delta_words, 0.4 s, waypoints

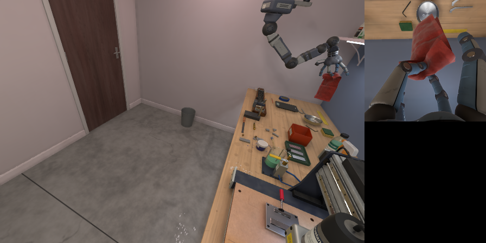R 1239 249 1222, 45 87 -19, 86 -36 36, 5, tips 0 -7 145, 89 0 145, -3 14 148, -89 0 145. Base. Camera 1503, 5 56 83, 100 -10 0

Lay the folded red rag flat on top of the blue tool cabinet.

R left 1 up 10 away 1 close 5t500511494i500500500m503478487r500500500 B500500500
